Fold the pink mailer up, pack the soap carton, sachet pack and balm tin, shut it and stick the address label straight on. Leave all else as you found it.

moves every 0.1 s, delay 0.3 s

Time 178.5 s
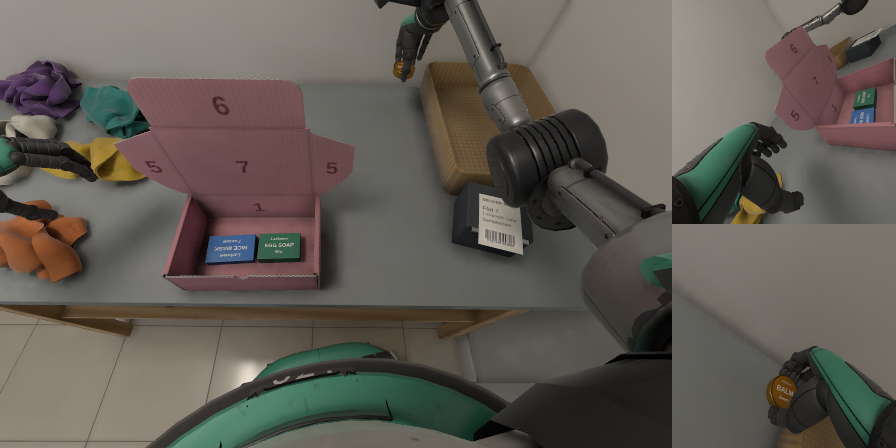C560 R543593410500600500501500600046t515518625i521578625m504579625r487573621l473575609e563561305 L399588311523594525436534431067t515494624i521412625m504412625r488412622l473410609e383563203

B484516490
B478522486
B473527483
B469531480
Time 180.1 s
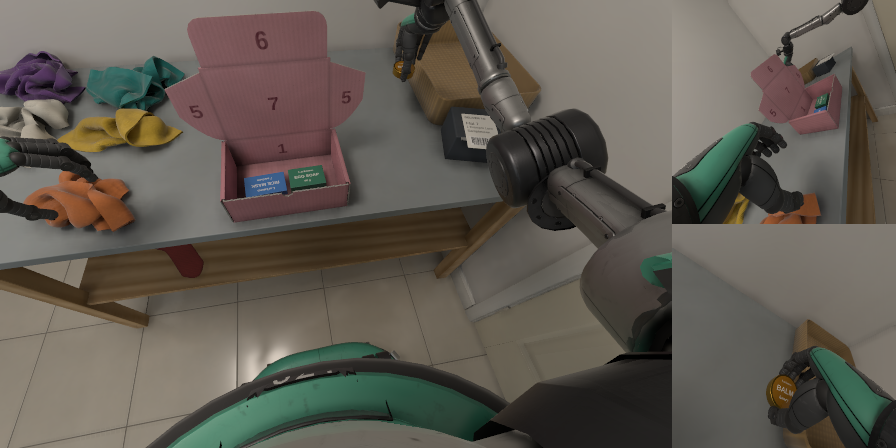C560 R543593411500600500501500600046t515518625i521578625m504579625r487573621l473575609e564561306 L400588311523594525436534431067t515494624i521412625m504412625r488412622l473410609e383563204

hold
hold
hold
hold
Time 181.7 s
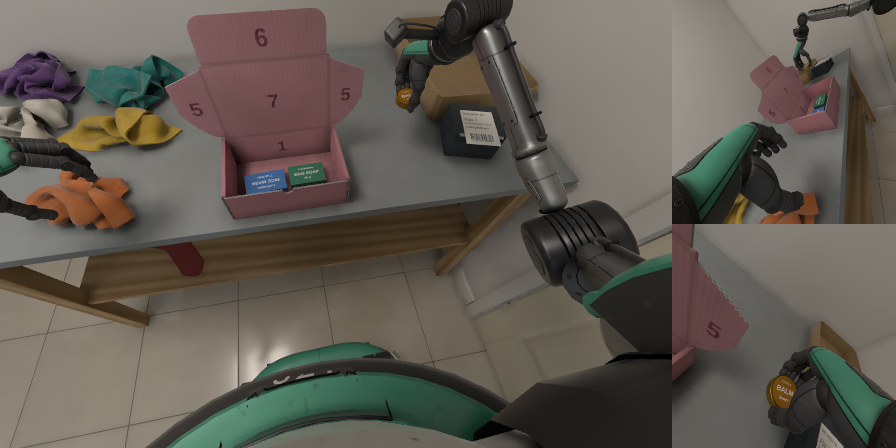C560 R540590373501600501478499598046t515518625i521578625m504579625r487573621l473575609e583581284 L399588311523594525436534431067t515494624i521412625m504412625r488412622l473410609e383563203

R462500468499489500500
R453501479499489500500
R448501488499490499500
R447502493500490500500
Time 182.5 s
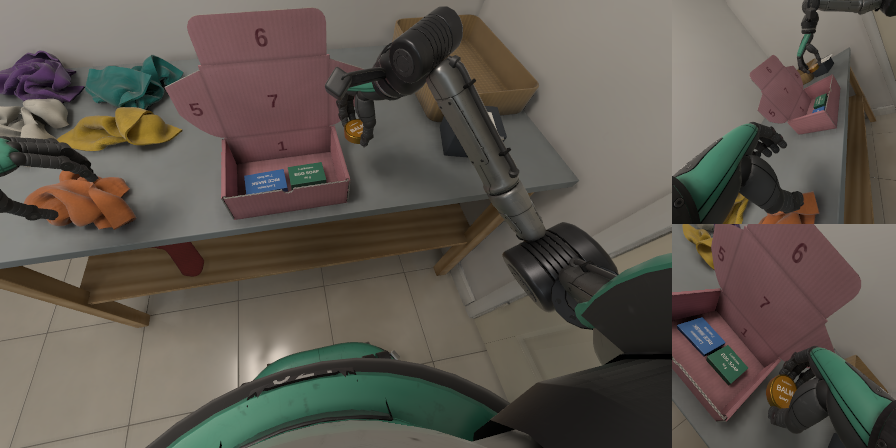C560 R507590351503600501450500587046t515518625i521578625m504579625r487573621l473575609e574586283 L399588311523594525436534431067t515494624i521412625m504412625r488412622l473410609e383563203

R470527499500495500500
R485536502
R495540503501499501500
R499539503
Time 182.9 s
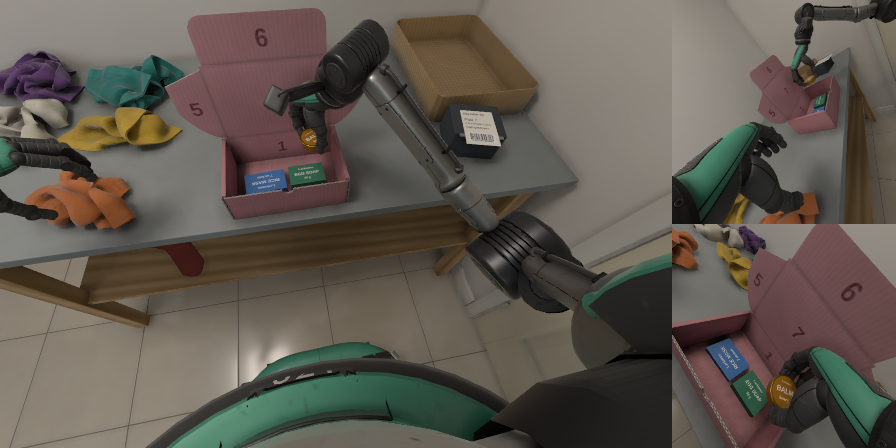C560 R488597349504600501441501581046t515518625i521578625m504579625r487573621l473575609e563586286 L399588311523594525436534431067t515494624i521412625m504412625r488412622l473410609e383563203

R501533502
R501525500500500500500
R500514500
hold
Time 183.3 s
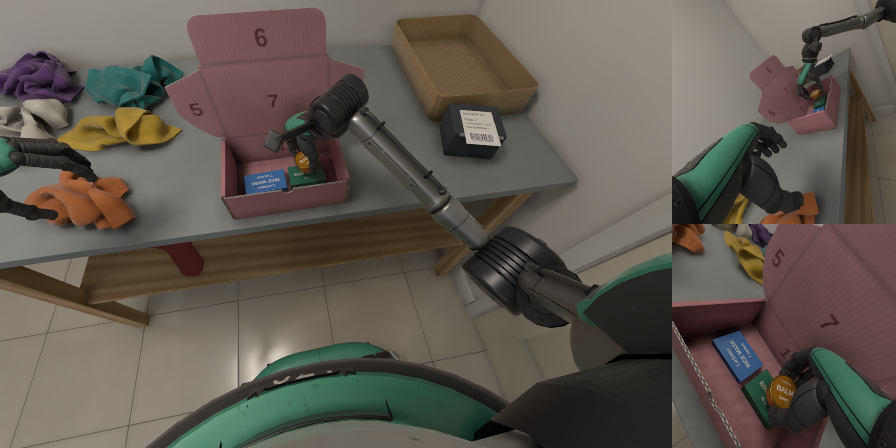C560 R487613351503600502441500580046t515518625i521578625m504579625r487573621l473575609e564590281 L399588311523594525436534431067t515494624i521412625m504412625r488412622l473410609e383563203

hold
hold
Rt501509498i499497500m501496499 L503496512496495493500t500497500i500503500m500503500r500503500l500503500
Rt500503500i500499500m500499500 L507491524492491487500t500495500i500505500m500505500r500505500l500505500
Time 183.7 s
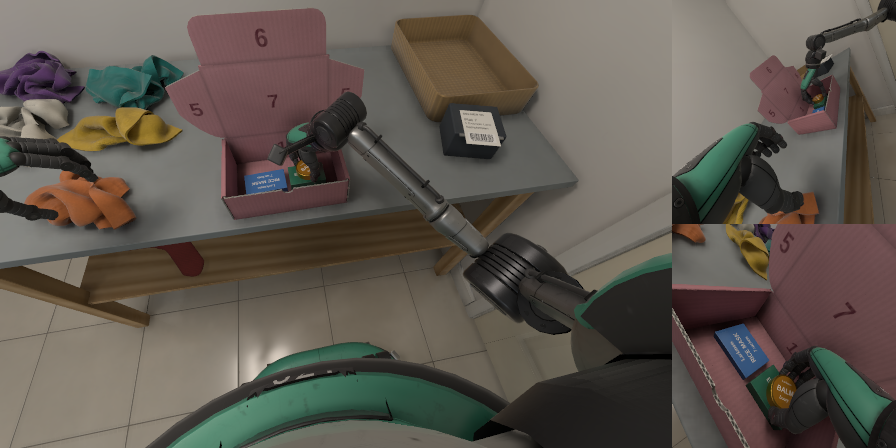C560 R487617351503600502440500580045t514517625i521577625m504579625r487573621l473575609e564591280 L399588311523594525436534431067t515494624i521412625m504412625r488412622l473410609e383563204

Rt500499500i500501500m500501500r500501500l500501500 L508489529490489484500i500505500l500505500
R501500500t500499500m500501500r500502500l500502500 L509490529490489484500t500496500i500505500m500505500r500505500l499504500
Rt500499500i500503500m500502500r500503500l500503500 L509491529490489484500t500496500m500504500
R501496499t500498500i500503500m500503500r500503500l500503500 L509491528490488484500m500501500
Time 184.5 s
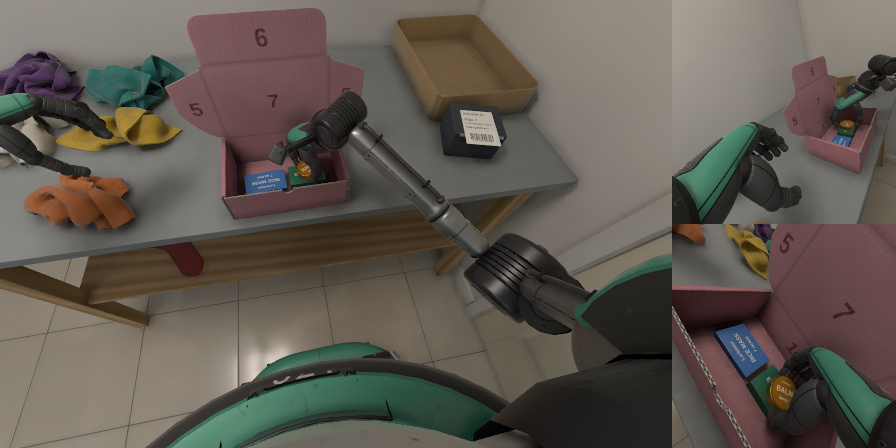C560 R487613350503600502440500580054t514513625i521581625m504583625r487577621l473580609e564590281 L407580331554583512471532410053t515487624i521420625m504419625r488419622l472417609e382563222

R501446487501502501500t501499500 L509491526490488484500t500501500i500499500
R499446493504505502500t501500500 L509491526490489485500
R495446502506507503500 L509492527491489485500
R493446509507508504500l499500500 L509492527491488484500
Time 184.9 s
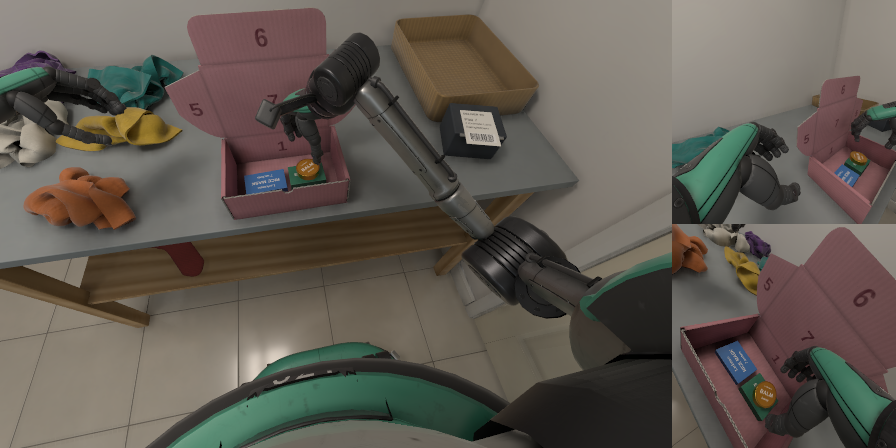C560 R488590345502600503441499581063t514507625i521585626m504586625r487586621l473589609e562586286 L411576342571570511494522403048t515484625i521422625m504421625r488419622l472417609e385566232

R492446512507509505500e488474525 L509492526490488484500
R492447512508510505500e493468527 L509492523491490485500
R492447512509510504500e494464526 L506494515495493491500
R491448513509510504500e494462524
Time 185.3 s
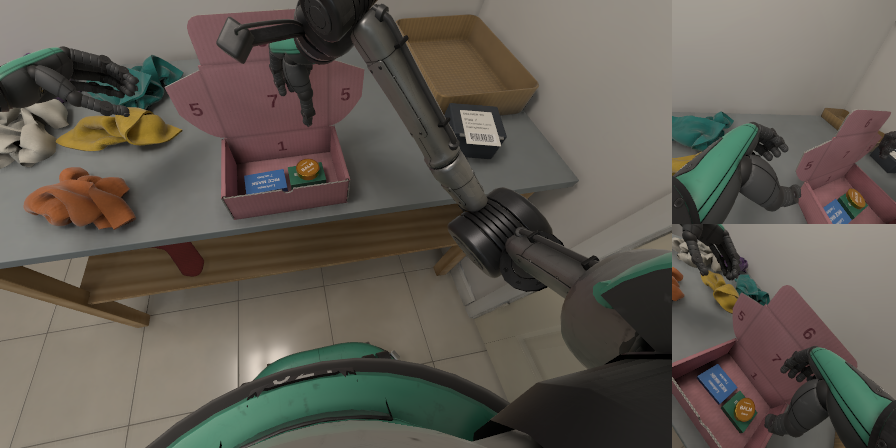C560 R485566348497599513452487587063t515507625i521585626m504586625r487586621l472589609e556578295 L416572354584553515514506401050t515486624i521421625m504420625r488419622l472417609e388567241

R487453518509510505500e494461522
R482463525510511506500e494463518 L500501499
R477484534510511506500e494472511
R476504537509510505500e495480506
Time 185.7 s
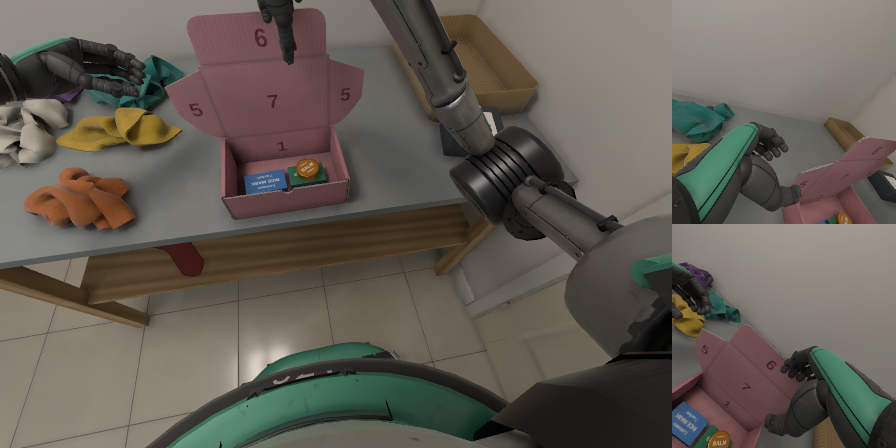C560 R480544355494596527467473590063t515507625i521585626m504586625r487586621l472589609e553561306 L417570358587547518520500402050t515486624i521421625m504420625r488419622l472417609e389567244

R485510525506506503500e498490503
R495505509
hold
hold
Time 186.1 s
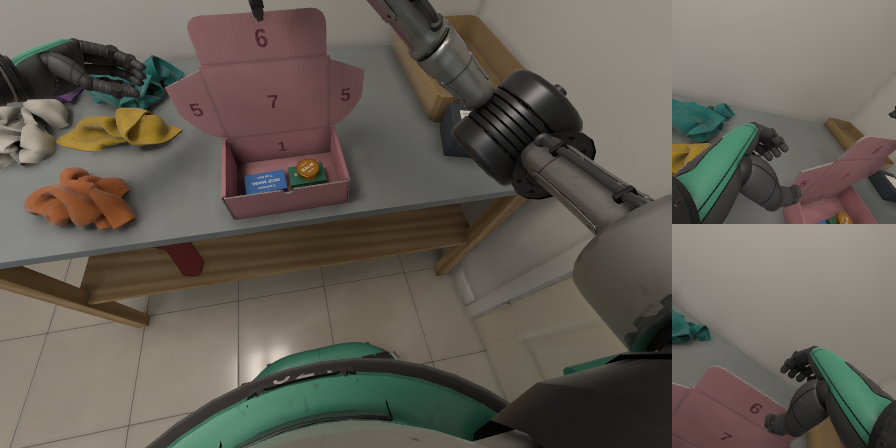C560 R472542369493592539482460590063t515507625i521585626m504586625r487586621l472589609e551552309 L417571358587547518520500402050t515486624i521421625m504420625r488419622l472417609e389567243

hold
hold
R500507499t500504500i500497500m500495500r500495500l500496500
R501514497
R501517497t500504500i500497500m500495500r500495500l500496500
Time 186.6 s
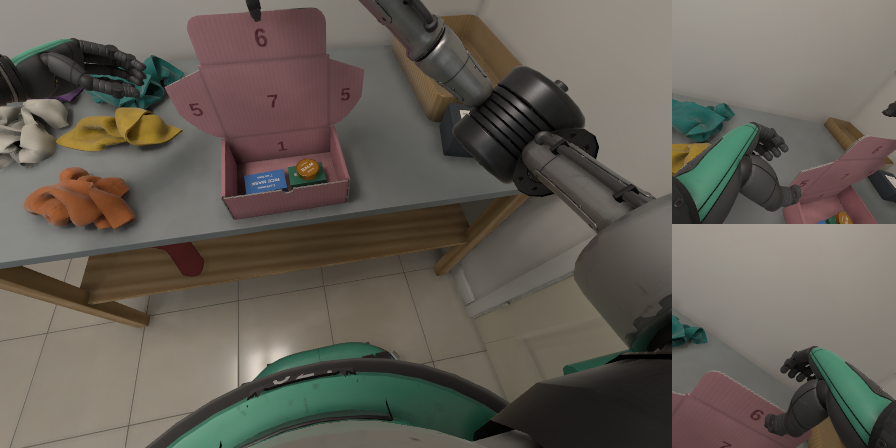C560 R472542369492591540482460590063t515507625i521585626m504586625r487586621l472589609e551552309 L417571358587547518520500402050t515486624i521421625m504420625r488419622l472417609e389567243

R501517497t500504500i500496500m500495500r500495500l500496500
R501517497500499500500t500504500i500496500m500495500r500495500l500496500
R501515497t500504500i500495500m500495500r500495500l500496500
R501509498t500504500i500494500m500495500r500495500l500496500
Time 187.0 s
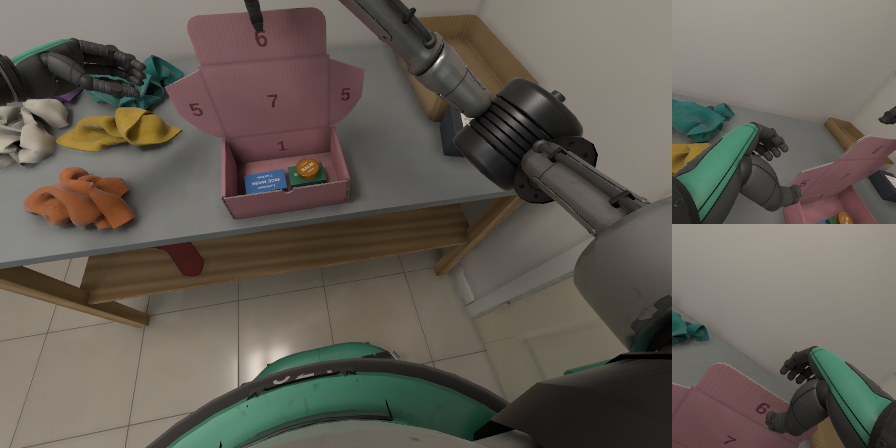C560 R472548368492591540482460590055t515511625i521582626m504581625r487581621l472584609e553556308 L417571358587547518520500402050t515486624i521421625m504420625r488419622l472417609e389567243

Rt500504500i500494500m500495500r500495500l500496500
Rt500504500i500493500m500495500r500495500l500496500
Rt500505500i500493500m500495500r500495500l500496500
Rt500505500i500493500m500495500r500495500l500496500
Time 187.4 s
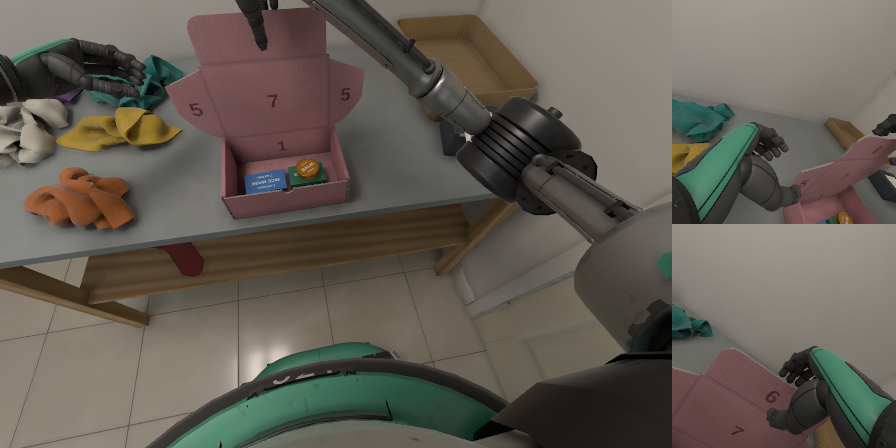C560 R472553368492591540481460589044t515516625i521576626m504574625r487575621l472579609e555559307 L417571358587547518520500402050t515486624i521421625m504420625r488419622l472417609e389567243

Rt500505500i500493500m500495500r500495500l500496500
Rt500505500i500493500m500495500r500495500l500496500
Rt499505500i500493500m500495500r500495500l500495500
Rt499505500i500493500m500495500r500495500l500495500
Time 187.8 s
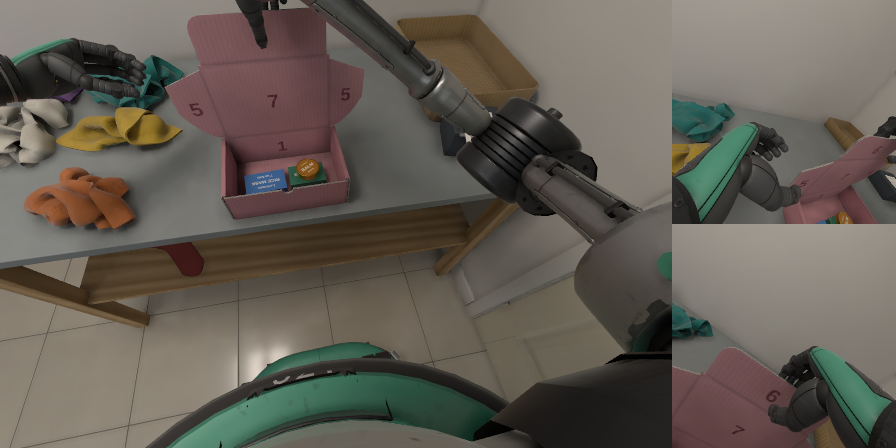C560 R472553368492591540481460589031t516521625i521567626m504568625r487569621l472574609e555559307 L417571358587547518520500402050t515486624i521421625m504420625r488419622l472417609e389567243

Rt500506500i500493499m500495500r500495500l500495500
Rt500506500i500493499m500495500r500495500l500494500
Rt500506500i500493500m500495500r500495500l500494500
Rt500506500i500495500m500495500r500495500l500494500
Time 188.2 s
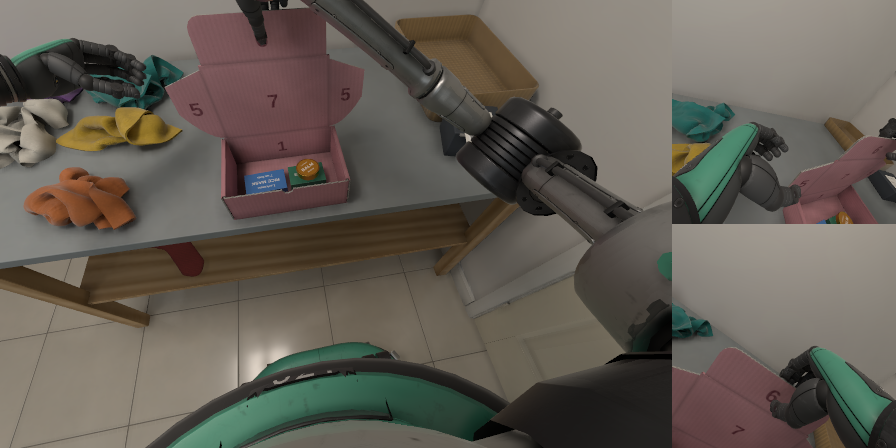C560 R472553368492591540481460589018t515527625i521559626m504562625r487562621l472568609e555559307 L417571358587547518520500402050t515486624i521421625m504420625r488419622l472417609e389567243

Rt500506500m500495500r500495500l500494500
Rt500504500m500495500r500495500l500494500
Rt500506498i499495498m500499499r500493500l500492500
Rt501516494i499489496m501498498r500493500l500491500
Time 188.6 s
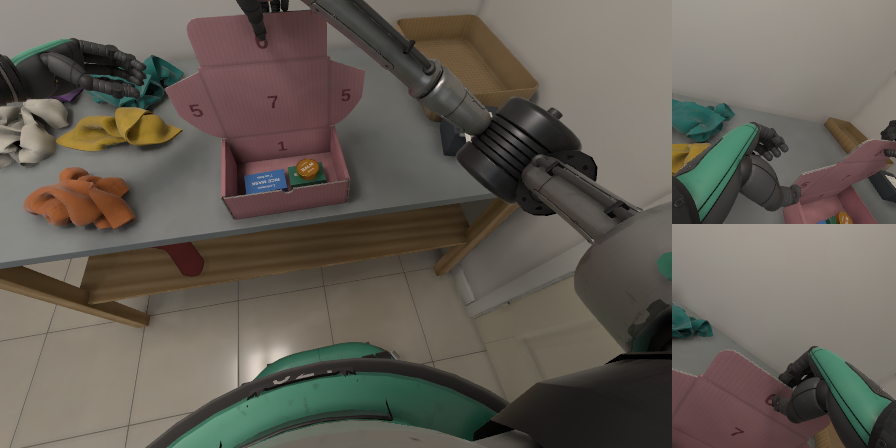C560 R472553368492591540481460589005t515534625i521552626m504556625r487556622l472561610e555559307 L417571358587547518520500402050t515486624i521421625m504420625r488419622l472417609e389567243

Rt503526489i498485494m501496497r501496498l501497499
Rt504530486i499485493m501495497r501495498l502496499
Rt504530487i499485493m500495498l502496499
Ri502484493r501497498l501498499
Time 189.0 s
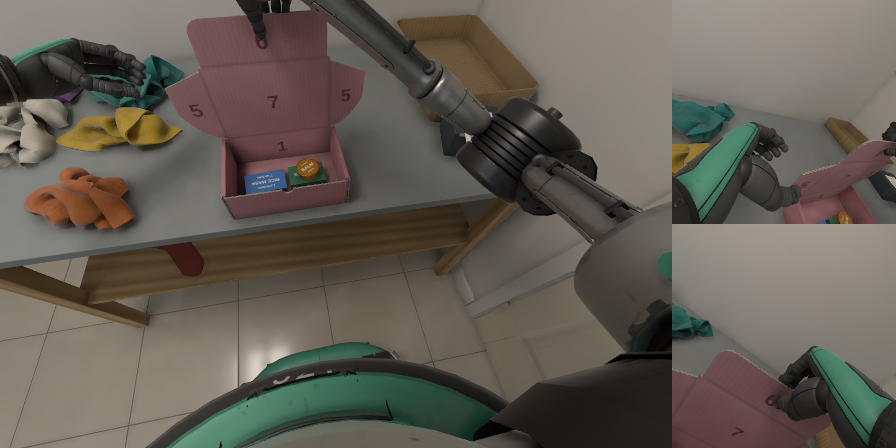C560 R472553367492592539481460590001t515535625i521549625m504552624r487550622l471553610e555559307 L417571358587547518520500402050t515486624i521421625m504420625r488419622l472417609e389567243

Rr501496498l501497499
Ri499485493m500497498
Ri498485493r500497499l500499499
hold
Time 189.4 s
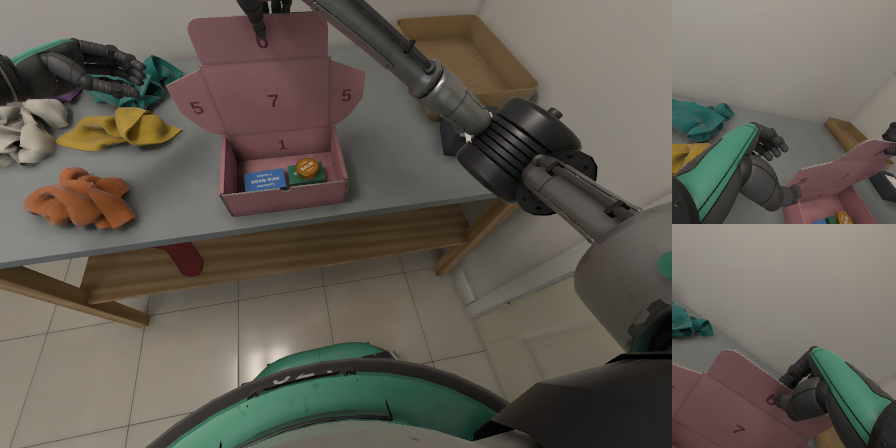C560 R472553367492592539481460590000t515536624i521549625m504550623r488550622l472552610e555559307 L417571358587547518520500402050t515486624i521421625m504420625r488419622l472417609e389567243

R500498500
hold
hold
hold
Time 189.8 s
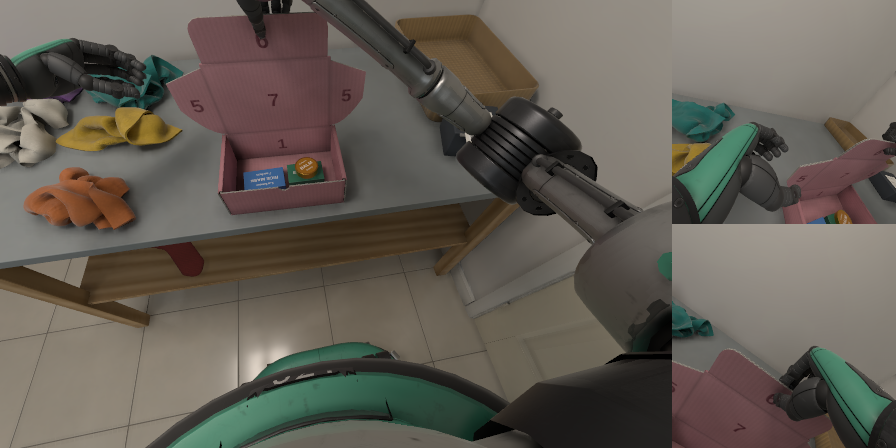C560 R472553368492592539481460590000t515537624i520550625m504550623r487550622l472552609e555559307 L417571358587547518520500402050t515486624i521421625m504420625r488419622l472417609e389567243

R502501489508501502500
R504503479515501503500
R506505475518500504500 L501499499
R506505476518500504500e522514491
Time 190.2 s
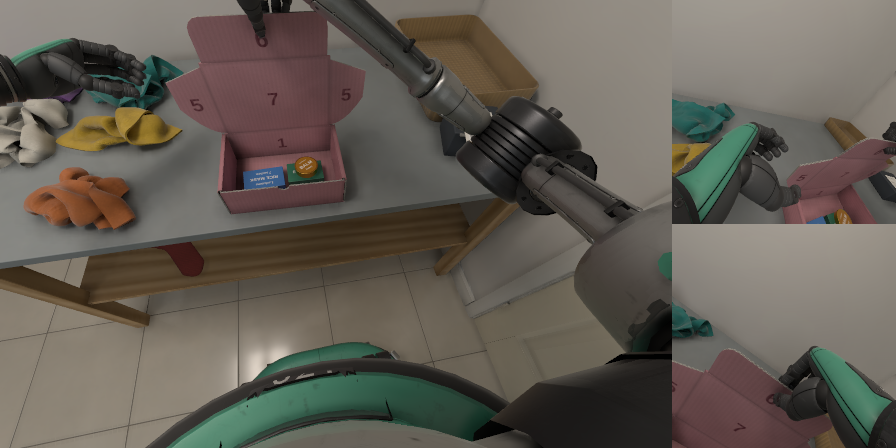C560 R472553367492591540481459589000t515537624i521550625m504550623r487550622l472552609e556560306 L417571358587547518520500402050t515486624i521421625m504420625r488419622l472417609e389567243

R505506476518500504500
R504506477518500503500
R504508480517500503500
R504509484517500504500
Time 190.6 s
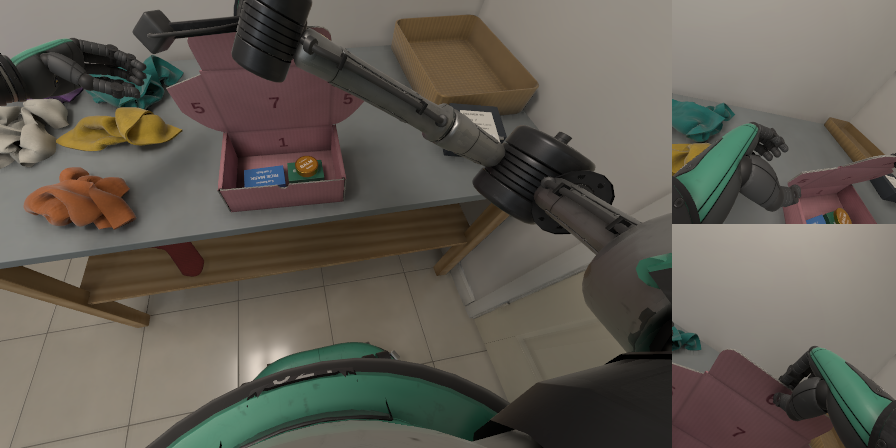C560 R474555358487577563484436575000t515537624i521550625m504551623r487550622l472552609e565567302 L417570358587547518520500402050t515486624i521421625m504420625r488419622l472417609e389567243

R503510487518500504500t503528488r501496498
R503511488518500504500e510508491
R503513490518500504500e509507492
R503516491518500504500e506508491
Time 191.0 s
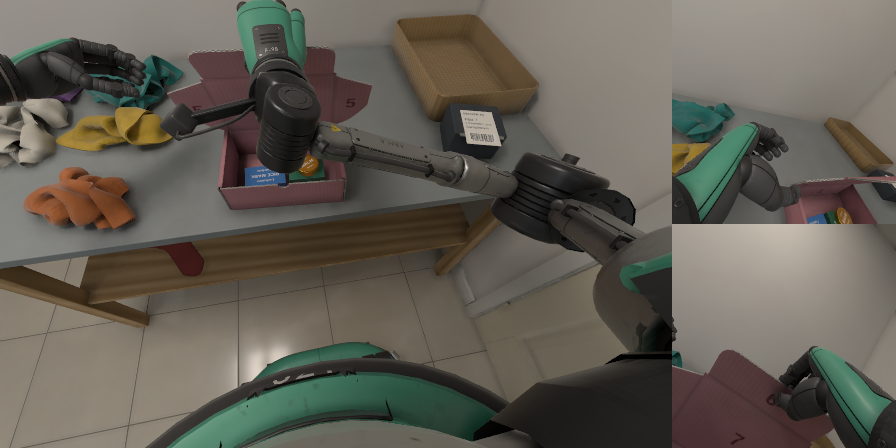C560 R476557350483558580488418557000t515537624i521550626m504551623r487550622l472553609e571572297 L417570358587547518520500402050t515486624i521421625m504420625r488419622l472417609e389567243

R501518493518500504500e503509491
R501520496518500504500e500509493
R500524501518500504500e496508495
R499527507517500504500e491507497
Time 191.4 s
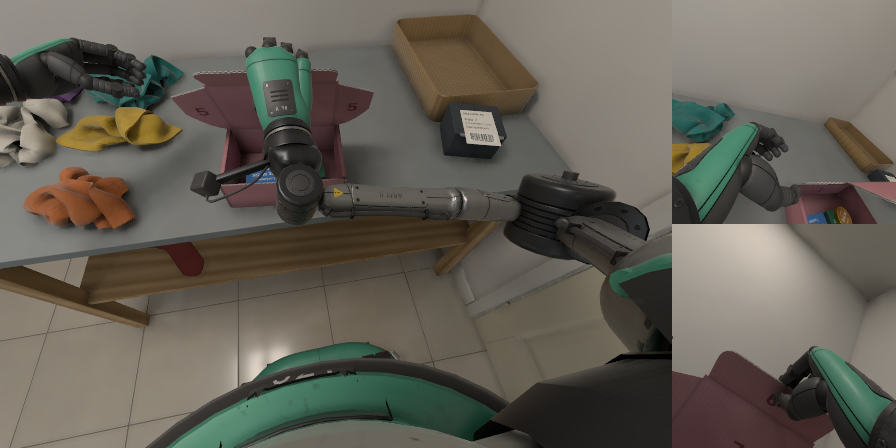C560 R477562346481534592493406533000t515537624i521551626m504551623r487549621l472553609e574575294 L417570358587547518520500402050t515486624i521421625m504420625r488419622l472417609e389567243

R498528513516500504500
R497526517514500503500t503525488m500495498
R497517513508500502500
hold
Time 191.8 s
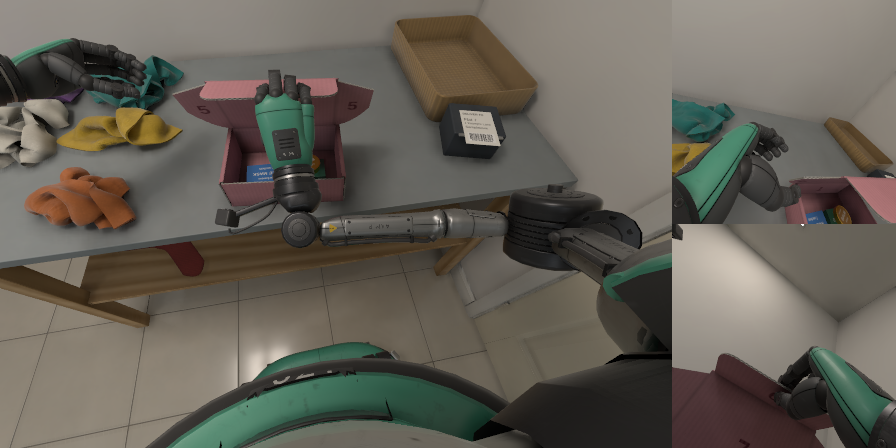C560 R476570346480507598498400507000t514538624i521551626m504551623r487551622l472552609e570578293 L417570358586547518520500402050t515486624i521421625m504420625r488419622l472417609e389567244

hold
hold
R500508507501500500500t504524490i499486495m501496499r501496498
R500513511504500501500t503521491i499489495m501497499
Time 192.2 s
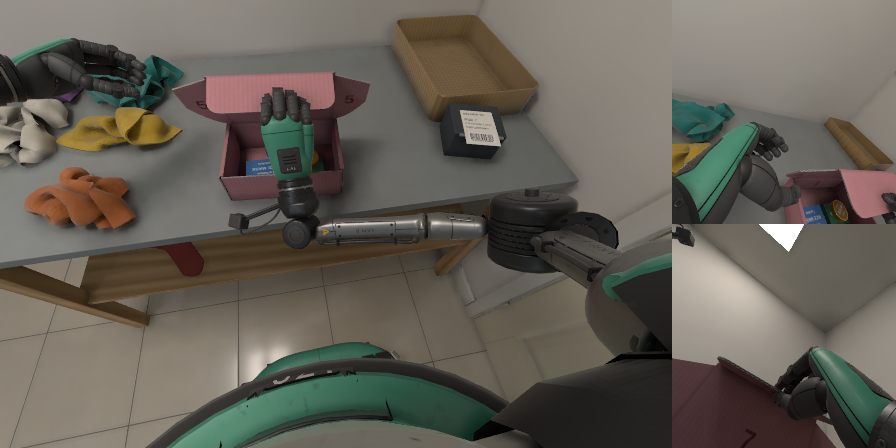C560 R476574349479495598501400496000t514537624i521550625m504551623r487551622l472552609e567579293 L417570358587547518520500402050t515486624i521421625m504420625r488419622l472417609e389567243

R499514514506500501500t503518493i499490496m501498499
R498513515505501500500t502516494i498491496m500498499r501497498
R499510512t502514495i499491497
R500507507498500500500t502513496
